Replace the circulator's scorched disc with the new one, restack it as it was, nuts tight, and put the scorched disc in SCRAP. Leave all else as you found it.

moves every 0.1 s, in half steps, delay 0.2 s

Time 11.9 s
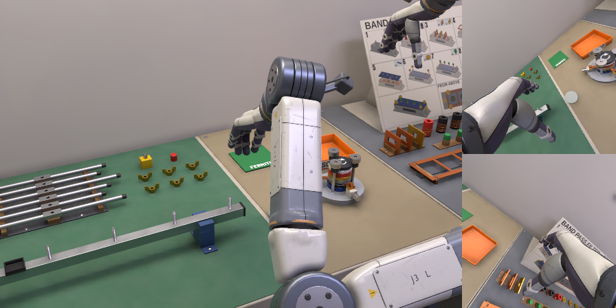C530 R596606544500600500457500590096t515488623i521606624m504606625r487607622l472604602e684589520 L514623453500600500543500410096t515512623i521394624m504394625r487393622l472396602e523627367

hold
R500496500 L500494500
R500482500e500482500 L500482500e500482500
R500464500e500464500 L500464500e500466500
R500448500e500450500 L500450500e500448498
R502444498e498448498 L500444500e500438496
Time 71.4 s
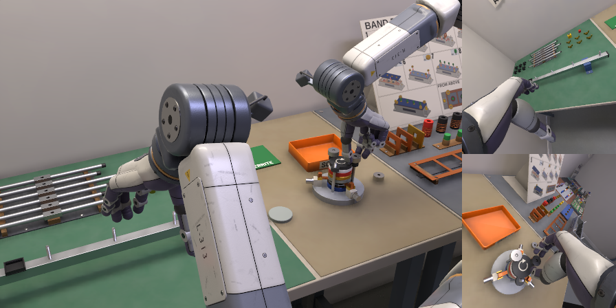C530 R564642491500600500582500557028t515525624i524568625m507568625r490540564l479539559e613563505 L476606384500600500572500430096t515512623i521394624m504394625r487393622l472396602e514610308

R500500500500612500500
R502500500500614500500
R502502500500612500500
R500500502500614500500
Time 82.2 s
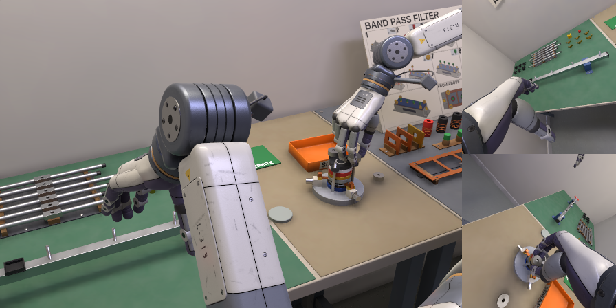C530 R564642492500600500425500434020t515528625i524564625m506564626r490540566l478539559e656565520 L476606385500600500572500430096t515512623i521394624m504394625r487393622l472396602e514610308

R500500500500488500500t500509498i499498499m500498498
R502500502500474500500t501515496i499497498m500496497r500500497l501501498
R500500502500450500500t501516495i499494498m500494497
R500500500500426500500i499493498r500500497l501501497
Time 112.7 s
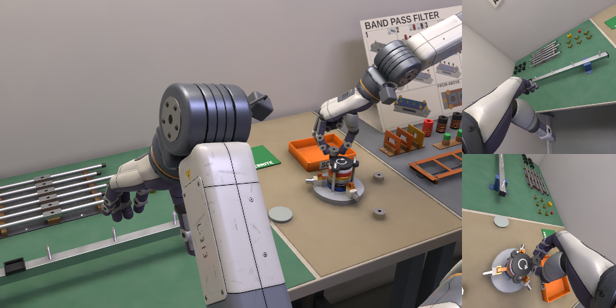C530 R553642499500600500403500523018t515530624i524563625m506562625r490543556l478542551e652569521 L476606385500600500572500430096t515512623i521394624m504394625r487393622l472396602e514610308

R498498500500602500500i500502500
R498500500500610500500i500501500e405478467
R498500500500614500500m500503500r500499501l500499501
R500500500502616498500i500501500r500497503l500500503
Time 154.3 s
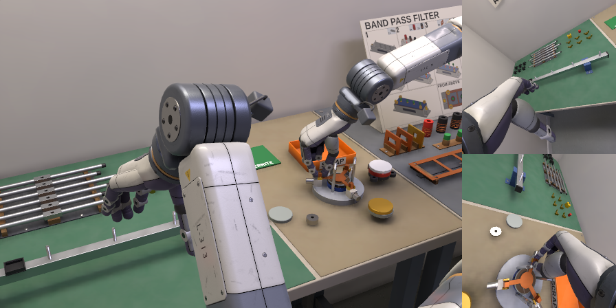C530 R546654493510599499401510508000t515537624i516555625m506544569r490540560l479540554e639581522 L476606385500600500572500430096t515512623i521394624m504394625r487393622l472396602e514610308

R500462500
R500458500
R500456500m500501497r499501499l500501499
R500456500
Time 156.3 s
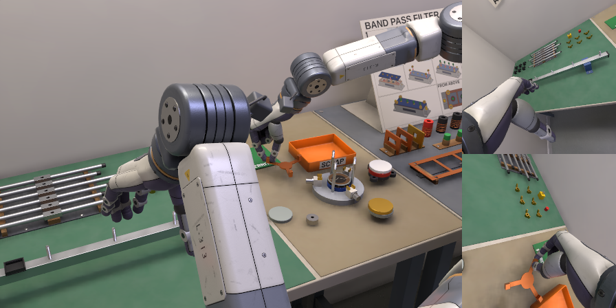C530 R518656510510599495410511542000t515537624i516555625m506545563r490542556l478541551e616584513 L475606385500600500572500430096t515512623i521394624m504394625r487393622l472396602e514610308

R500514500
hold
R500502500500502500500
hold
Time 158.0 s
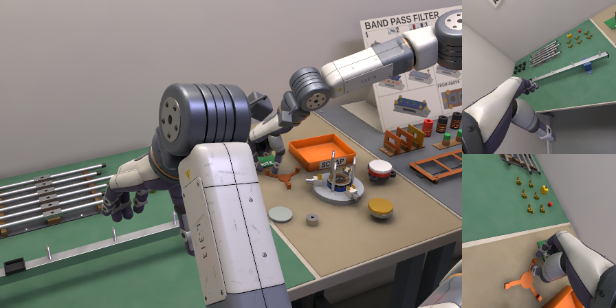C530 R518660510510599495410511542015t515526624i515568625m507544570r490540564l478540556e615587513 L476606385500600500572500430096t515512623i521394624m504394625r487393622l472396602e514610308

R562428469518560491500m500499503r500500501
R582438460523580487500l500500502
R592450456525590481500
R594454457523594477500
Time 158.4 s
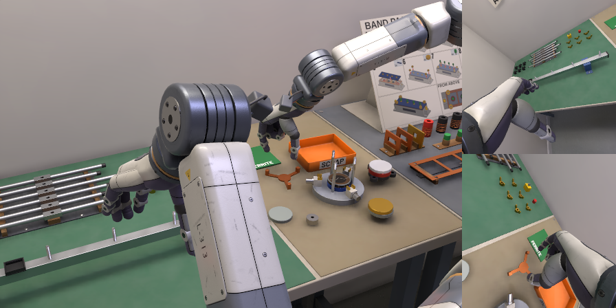C530 R527647506513599500426509567038t515511624i515583626m507544573r490540565l478540558e617574511 L476606385500600500572500430096t515512623i521394624m504394625r487393622l472396602e514610308

R592456458519594473500l501499501
R592458460513594471500
R576476468509576474500e470486466
R551506478505550480500
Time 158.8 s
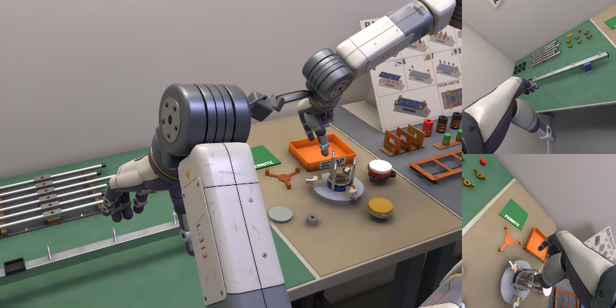C530 R546637497528596501483504598038t515510624i515583626m507543574r490540566l479539560e611562502 L476606385500600500572500430096t515512623i521394624m504394625r487393622l472396602e514610308

R529522489501528488500
R510518494
hold
hold
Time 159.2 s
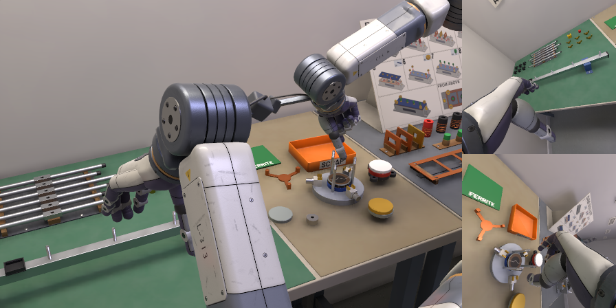C530 R556638493538592493515501599038t515510624i515583626m507543574r490540566l479539560e606562498 L476606385500600500572500430096t515512623i521394624m504394625r487393622l472396602e514610308

hold
R500510500500502498500
R500524500
R500538500
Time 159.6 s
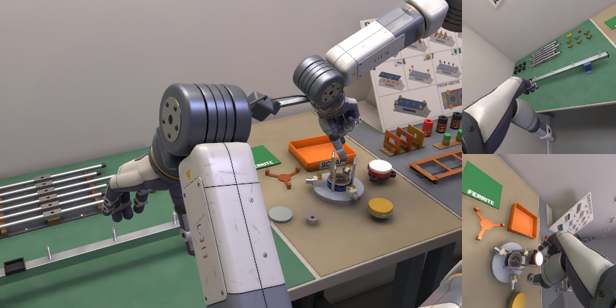C530 R556638493538592493515501599038t515510624i515583626m507543574r490540566l479539560e606562498 L476606385500600500572500430096t515512623i521394624m504394625r487393622l472396602e514610308

R498546500
R500552500
R500554500
R500550500
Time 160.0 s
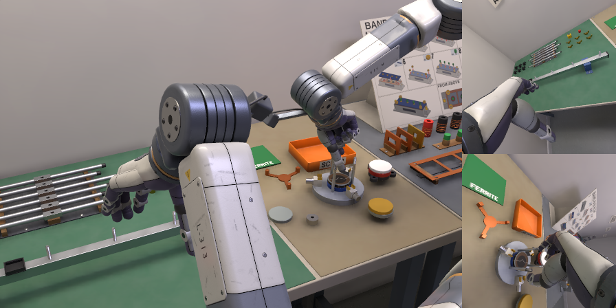C530 R556646493539592493516501599038t515510624i515583626m507543574r490540566l479539560e604566499 L476606385500600500572500430096t515512623i521394624m504394625r487393622l472396602e514610308

R500542500
R500530500
R500522500
R500512500
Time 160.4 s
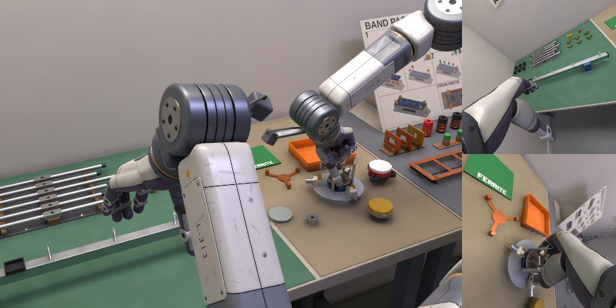C530 R556655493539592493516501599038t515510624i515583626m507543574r490540566l479539560e602572499 L476606385500600500572500430096t515512623i521394624m504394625r487393622l472396602e514610308

hold
R500500500
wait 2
Rt500505500i499496500
hold
Ri500496500
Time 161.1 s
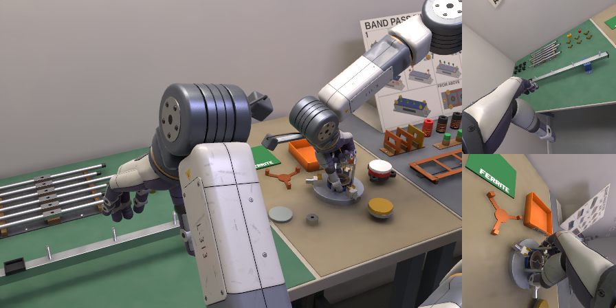C530 R556657493539592493516501599038t515511624i515583626m507543574r490540566l479539560e601574499 L476606385500600500572500430096t515512623i521394624m504394625r487393622l472396602e514610308

Rt500504500i500495500
Rt500499500i500494500
Ri500494500
Rt500502499i500497499
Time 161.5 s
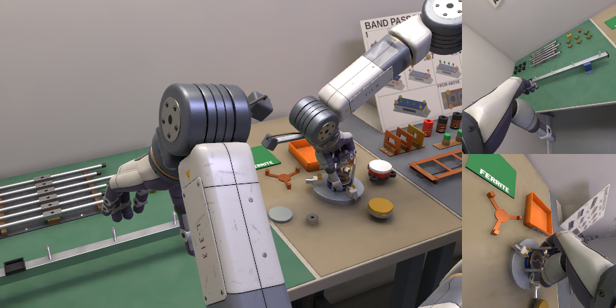C530 R556657493539592493516501599031t515515625i515578626m507544574r490540566l479539560e601574499 L476606385500600500572500430096t515512623i521394624m504394625r487393622l472396602e514610308

Rt501508499i501495499m500500498r500500498l500500498
Ri501496499m500500497r500500497l500500497
Rt500508500i501495500m500500497
Rm500500497r500500497l501500497
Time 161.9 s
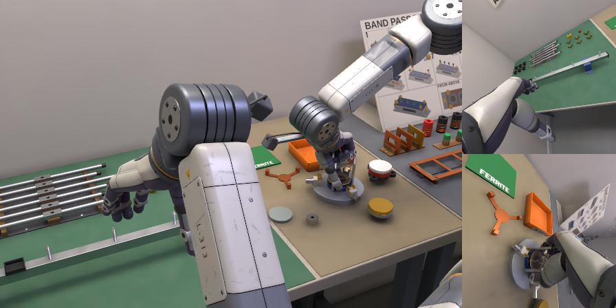C530 R556657493539592493516501599030t515515624i515576625m507544573r490540565l479539559e601574499 L476606385500600500572500430096t515512623i521394624m504394625r487393622l472396602e514610308

Ri500494499m500500497r500500497
Rt500506499m500500497l500501498
R500498500
R500482500m500500497r499501498l500501499
R500466500
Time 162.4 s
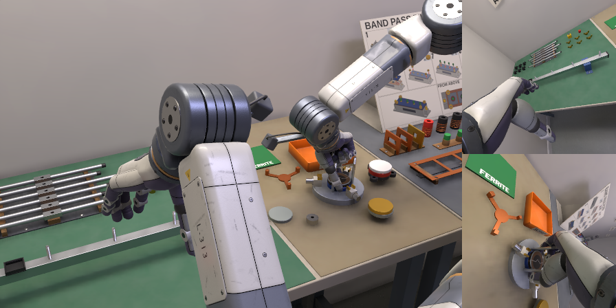C530 R556657493539592493516501599030t515515624i515576625m507544569r491540561l479539555e601574499 L476606385500600500572500430096t515512623i521394624m504394625r487393622l472396602e514610308

R500454500
R500454500
R500454500
R500456500
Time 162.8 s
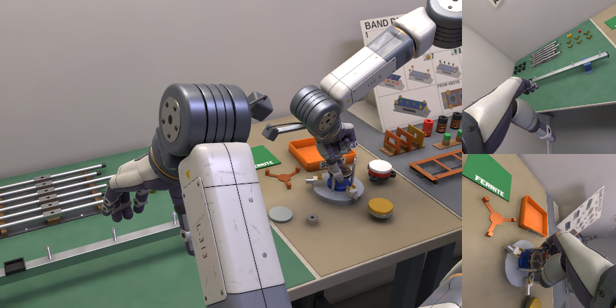C530 R556651493539592493516501599030t515515624i515576625m507544566r490541559l479540554e602570499 L476606385500600500572500430096t515512623i521394624m504394625r487393622l472396602e514610308

R500454500l500501499
R500452502
R499442514500506500500
R496440532500512500500
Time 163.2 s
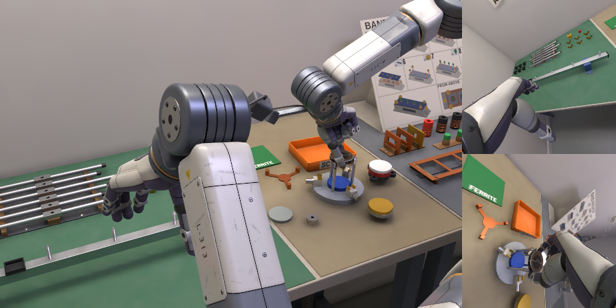C530 R556643493539592493516501599030t515515624i515576625m507544566r490541559l479540554e604565499 L476606385500600500572500430096t515512623i521394624m504394625r487393622l472396602e514610308

R493474564500522500500e508496504
R492520590500530500500
R491550606500536500500
R491558608502538500500
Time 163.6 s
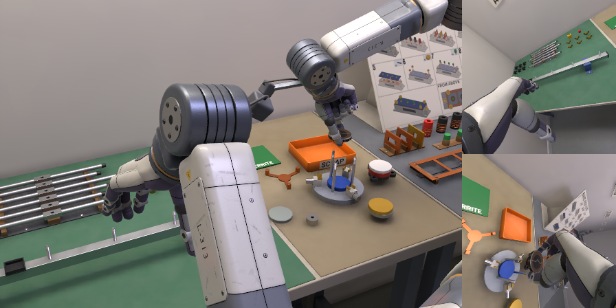C530 R555633499538592490524501597030t515515624i515576625m507544566r490541559l478541553e607562499 L476606384500600500572500430096t515512623i521394624m504394625r487393622l472396602e514610308

R491556604502536500500
R493552592502532500500
R495550566502522500500
R496546538502512500500
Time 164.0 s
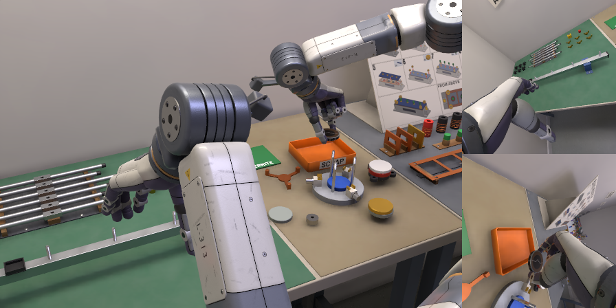C530 R553645522534592479550501586030t515515624i515576625m507544566r490541559l478541553e604574502 L476606385500600500572500430096t515512623i521394624m504394625r487393622l472396602e514610308

R497530514
R500510504502502502500
R500500500
hold
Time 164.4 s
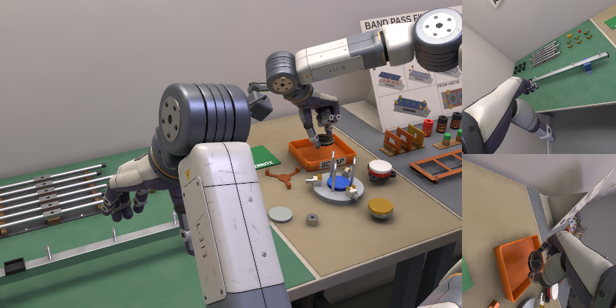C530 R553653529532592477557500582030t515515624i515576625m507544566r490541559l478541553e600583501 L476606385500600500572500430096t515512623i521394624m504394625r487393622l472396602e514610308

hold
R498514504
R498530506
R498536504
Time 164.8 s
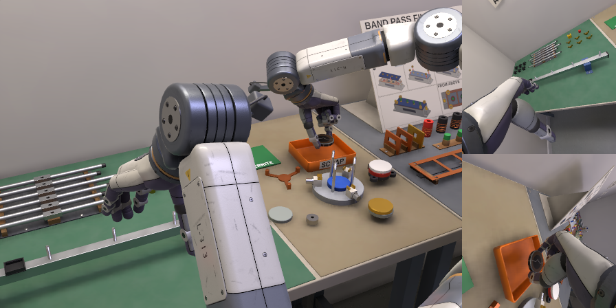C530 R553653529531592477558501582030t515515624i515576625m507544566r490541559l478541553e601583502 L476606385500600500572500430096t515512623i521394624m504394625r487393622l472396602e514610308

R500532502
R500526502
R500518500
R500510498
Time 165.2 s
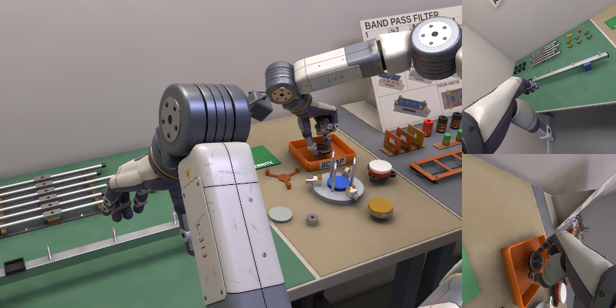C530 R552659530531592477558500582030t515515624i515576625m507544566r490541559l478541553e599587501 L476606385500600500572500430096t515512623i521394624m504394625r487393622l472396602e514610308

hold
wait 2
R500498500t500503500i501497500
R500496500t500499500i500499500
Rt500498500i500502500
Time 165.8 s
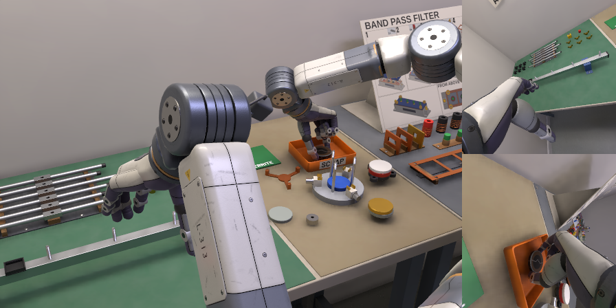C530 R552661530531592477558500582030t515515624i515576625m507544566r490541559l478541553e599589501 L476606385500600500572500430096t515512623i521394624m504394625r487393622l472396602e514610308

Rt500496500i500504500
Rt500496500i500505500
Rt500498500i500505500m500500503r500500502l500500502
Rm500500505r500501503l501498503
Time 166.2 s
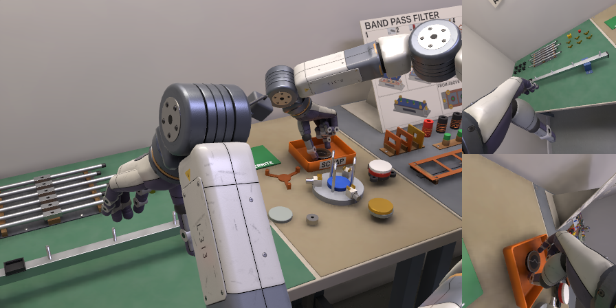C530 R552661530531592477558500582034t515512624i515579625m507544566r490541559l478541553e599589501 L476606385500600500572500430096t515512623i521394624m504394625r487393622l472396602e514610308

R500494500m500500506r500500504
R500484500m500500505r500501503l501498503
R500476500r500500502
R500476500m500500502r500500502l500500502
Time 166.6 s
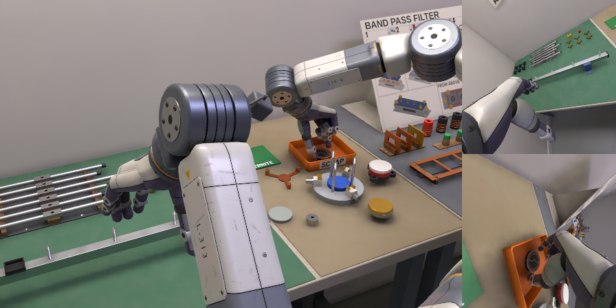C530 R552661530531592477558500582037t515511624i515582625m507544570r490542562l479539556e599589501 L476606385500600500572500430096t515512623i521394624m504394625r487393622l472396602e514610308

R500480500
Rl500500501
Rr500499501l500500501
hold
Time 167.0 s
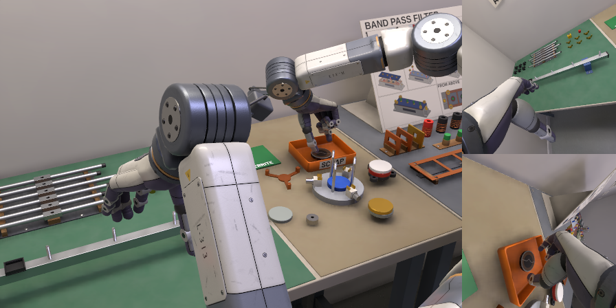C530 R552656530531592477558501582037t515511624i515582625m507544574r490541564l479539559e600586501 L476606385500600500572500430096t515512623i521394624m504394625r487393622l472396602e514610308

Rr500499501
hold
Rt500498501i500503501
Rt500491501i500511501
Rt500483500i500518499
Rt500480498i500519497
hold
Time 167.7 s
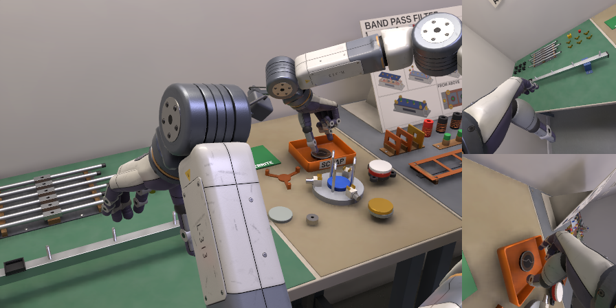C530 R552656530531592477558500582046t515506625i515589626m507544574r490540566l478539559e600586501 L476606385500600500572500430096t515512623i521394624m504394625r487393622l472396602e514610308

hold
hold
hold
hold
hold
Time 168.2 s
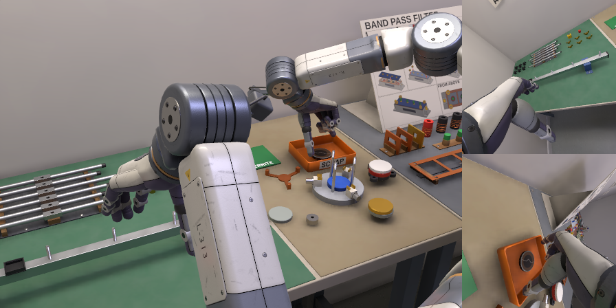C530 R552656530531592477558500582071t515488623i515605623m507544574r490540566l478539559e600586501 L476606385500600500572500430096t515512623i521394624m504394625r487393622l472396602e514610308

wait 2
R498476498500498500500t500515501i500483500
R495456488500496502500t500517499i500481496
R482452461504486506500t500515497i500483493
R471464435506476510500t500510492i500493493
R462480416507468512500t500509486i500496492
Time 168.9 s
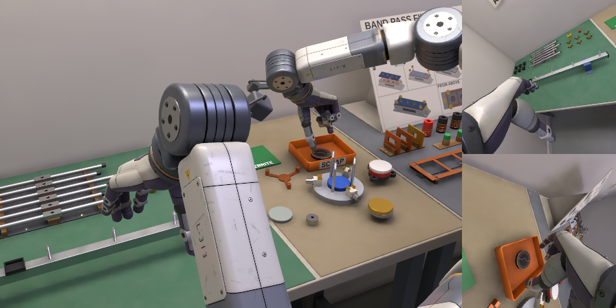C530 R552650529531593478556501583048t515503624i515588622m507544574r490540566l478539559e600583502 L476606385500600500572500430096t515512623i521394624m504394625r487393622l472396602e514610308

R458496410507466514500t500503494i500496492e491462480
R457504406507466516500t500504494i500498497
R458506408505466516500t500504499i501496499m500500499r500500499l501500499
R458506408503466516500t500502497i500499500m499500500r500500501l501500500
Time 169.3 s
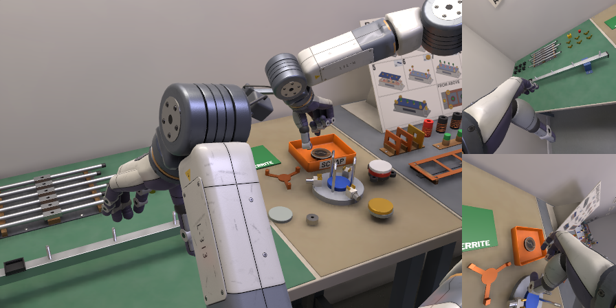C530 R544647512526596490536500593036t515511613i515581611m507544574r490540566l478539559e601574499 L476606385500600500572500430096t515512623i521394624m504394625r487393622l472396602e514610308

R458506408503466516500t500502500i501497499m500500499r500500499l501500499
R458506408503466516500t500502500i500498499m500500497r500500497l500501498
R458506408501464516500r500500497l500500497e485512487
R460508410499464518500m500500497r500500497e486538501
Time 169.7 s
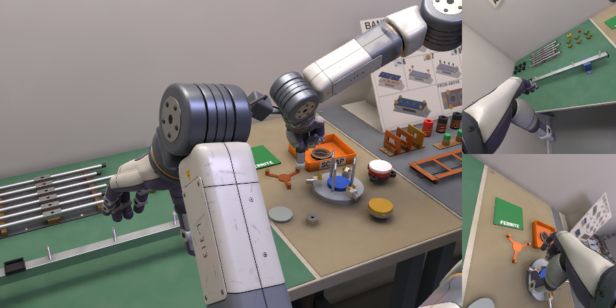C530 R535648494516599498513500599032t515514611i516579611m506544573r490540565l479539559e598570494 L476606385500600500572500430096t515512623i521394624m504394625r487393622l472396602e514610308

R462512412499466518500t500498498i500503499m500500503r500500502l500500502e486560507
R466530424499472516500i500503499r500500502l500500502e484572505
R471550439497478512500e482582501
R482558463498486508500r500500502l500500501e490576504
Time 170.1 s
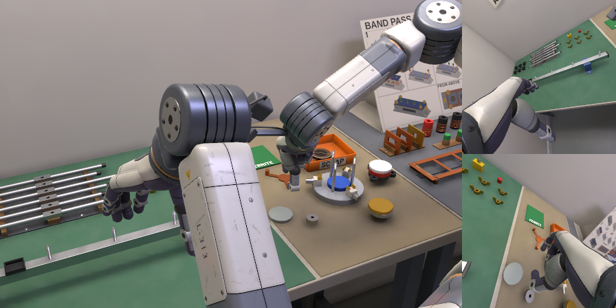C530 R526650476505600501489499599031t515515610i515579610m506544572r490540564l479539558e594576493 L476606385500600500572500430096t515512623i521394624m504394625r487393622l472396602e514610308

R493552486e498564506
R500530500e504540508
hold
hold
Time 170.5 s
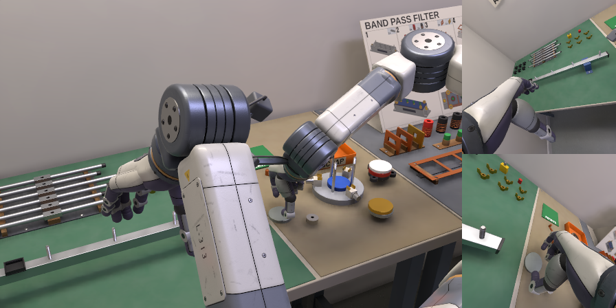C530 R523661470500600500481500598033t515514609i515580610m506544574r490540566l478539559e592591493 L476606385500600500572500430096t515512623i521394624m504394625r487393622l472396602e514610308

hold
hold
R500510500
R500518500502500500500e498522500
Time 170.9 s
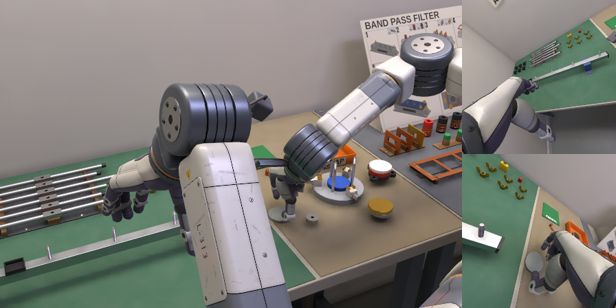C530 R523661470500600500481500598033t515514609i515580610m506544574r490540566l478539559e592593494 L476606384500600500572500430096t515512623i521394624m504394625r487393622l472396602e514610308

R500518498e500530500
R500514498e500528500
R500512500e500524500
R500512500e500526500
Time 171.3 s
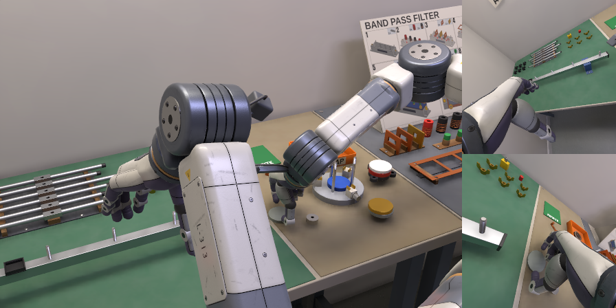C530 R523664470500600501481499598033t515514609i515580610m506544574r490540566l478539559e592596494 L476606385500600500572500430096t515512623i521394624m504394625r487393622l472396602e514610308

R500512500e504528502
R500510500e504522502
R500506500e502512500
hold
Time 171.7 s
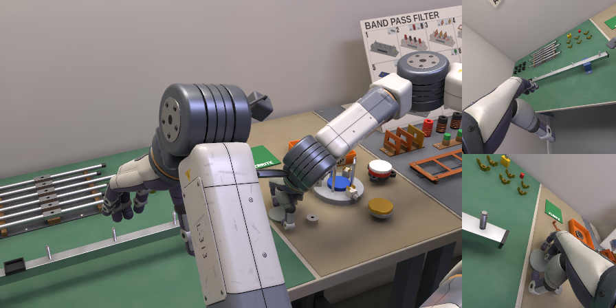C530 R523666470500600501481499598033t515514609i515580610m506544574r490540566l478539559e592602494 L476606385500600500572500430096t515512623i521394624m504394625r487393622l472396602e514610308

hold
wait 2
R500508502t501505498i501495498
R500512502e502518500
hold
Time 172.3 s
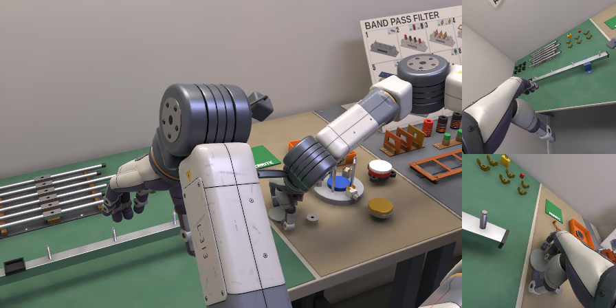C530 R523667470500600501481499598033t515514609i515580610m506544574r490540566l478539559e593603494 L476606384500600500572500430096t515512623i521394624m504394625r487393622l472396602e514610308

Rt500500501i500500501
Rt500502501i500497500m500500498r500500498l501500499
Rt500503501i500496500m500500497r500500497l501501497
R500508500t501505499i501495498
R500506500m500500497r500500497
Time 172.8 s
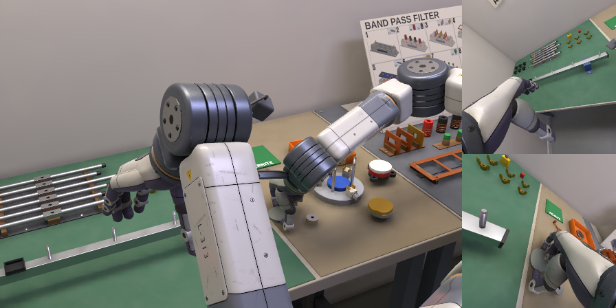C530 R523667470500600501481499598029t515516607i516578608m506544574r490540566l478539559e593605494 L476606384500600500572500430096t515512623i521394624m504394625r487393622l472396602e514610308

R500502500t501506499i501494499m500500497r500500497l500500498
R500498502
R500496502m500500497r500500497l500500498
R500492500
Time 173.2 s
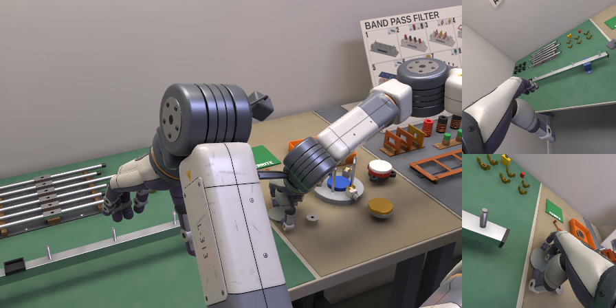C530 R523667470500600501481499598028t516517607i516577607m506544570r490540562l479540556e593605494 L476606384500600500572500430096t515512623i521394624m504394625r487393622l472396602e514610308

R500490498m500500497r500501497l500501498
R500488498
R500488500m500500497l500501498
R506482498500504500500
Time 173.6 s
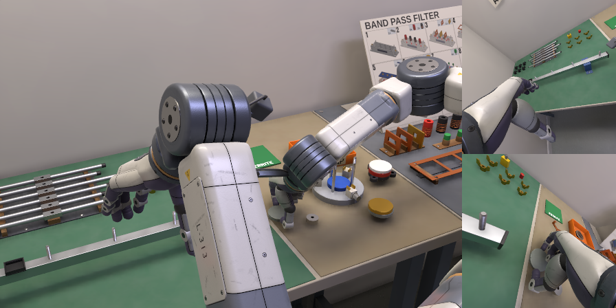C530 R523666470500600501481499598028t516517607i516577608m506544567r490540559l478540554e593604494 L476606385500600500572500430096t515512623i521394624m504394625r487393622l472396602e514610308

R516472495500510500500m500501498r500501499
R531464489500518500500e496466500
R543462486500528500500e496448502
R551462482500532498500e498448498
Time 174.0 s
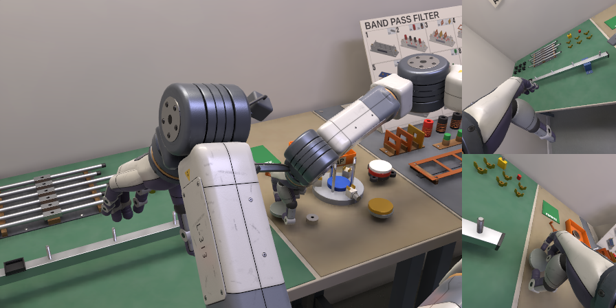C530 R524663469500600501483499598028t516517607i516577608m506544564r490541558l478541552e593602495 L476606385500600500572500430096t515512623i521394624m504394625r487393622l472396602e514610308

R551464480500532498500e498450496
R545470484500530498500e500458496
R535478488500524500500e500476498
R524486493498514500500e502492502
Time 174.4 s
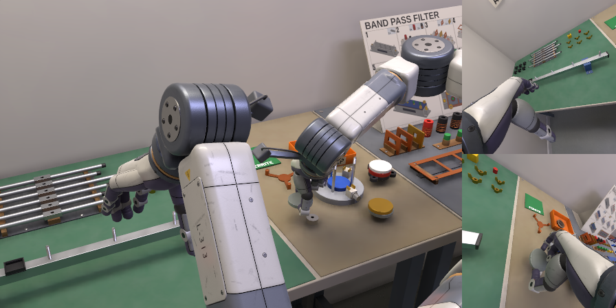C530 R534655466500600501504499600029t516517607i516577608m506545563r490542557l478541552e593592494 L476606385500600500572500430096t515512623i521394624m504394625r487393622l472396602e514610308

R510492496498506498500
hold
hold
R500500500
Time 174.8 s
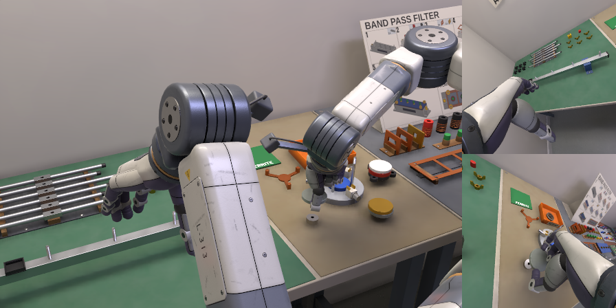C530 R539652464500600501515499599029t516517607i516577608m506545563r490542557l478541552e593589495 L476606384500600500572500430096t515512623i521394624m504394625r487393622l472396602e514610308

R500504500
R500522498500500502500
R500542498
R500550498e498544502
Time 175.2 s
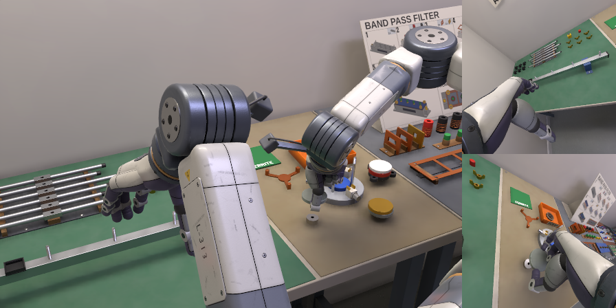C530 R539652464501600501515499599029t516517607i516577608m506545563r490542557l478541552e593589494 L476606385500600500572500430096t515512623i521394624m504394625r487393622l472396602e514610308

R500546500e498550500
R500534500e500538500
R500520500e500522500
R500508500
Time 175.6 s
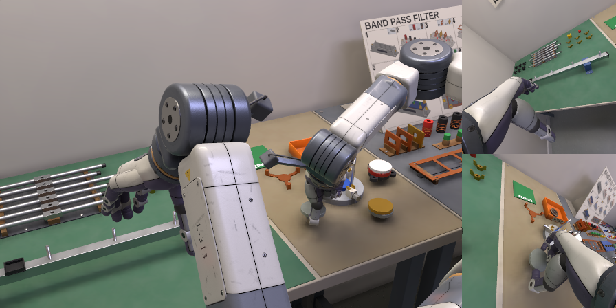C530 R539661464500600500515499599029t516517607i516577608m506545563r490542557l478541552e592597494 L476606385500600500572500430096t515512623i521394624m504394625r487393622l472396602e514610308

hold
hold
Rt500504499i501496499r500501499
R500498500t500501500i500498500r500501500
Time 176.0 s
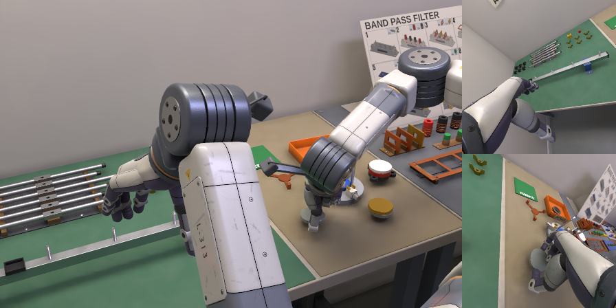C530 R539663464500600501515499599029t516517607i516577608m506545563r490542557l478541552e592600494 L476606385500600500572500430096t515512623i521394624m504394625r487393622l472396602e514609307

Rt500499500i500501502r500499500
Rt499497502i499503505r500499500
Rt499495504i500504507
Ri500503506
